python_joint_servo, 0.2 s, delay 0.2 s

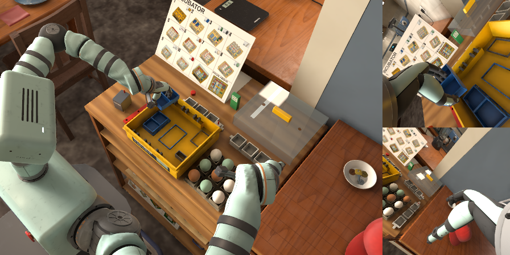R joints 54 129 -32 117 135 -70 40, 380 -412 1231, 0 0 -100, 100 0 0, 81, tips 13 -10 103, 18 89 104, 3 90 105. L joints 92 50 -90 108 76 -79 105, 519 99 976, -2 6 -100, -100 9 3, 42, tips 12 -11 104, 18 -65 105, 3 -66 106. Torso joints 282. Base. Camera 12 -513 1999, 40 37 -84, 68 -74 0
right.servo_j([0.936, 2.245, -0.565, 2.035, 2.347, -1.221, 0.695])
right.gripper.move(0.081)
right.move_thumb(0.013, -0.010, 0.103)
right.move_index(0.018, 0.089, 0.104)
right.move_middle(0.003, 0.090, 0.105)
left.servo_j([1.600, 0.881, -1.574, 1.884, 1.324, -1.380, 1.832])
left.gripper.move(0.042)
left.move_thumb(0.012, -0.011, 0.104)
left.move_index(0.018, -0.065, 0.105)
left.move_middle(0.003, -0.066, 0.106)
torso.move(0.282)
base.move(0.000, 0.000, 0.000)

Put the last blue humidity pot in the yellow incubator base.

right.servo_j([0.939, 2.247, -0.561, 2.032, 2.355, -1.227, 0.695])
left.servo_j([1.676, 0.626, -1.651, 1.904, 1.403, -1.588, 2.220])
left.gripper.move(0.028)
left.move_thumb(0.013, -0.027, 0.102)
left.move_index(0.017, -0.055, 0.104)
left.move_middle(0.003, -0.059, 0.104)
torso.move(0.280)
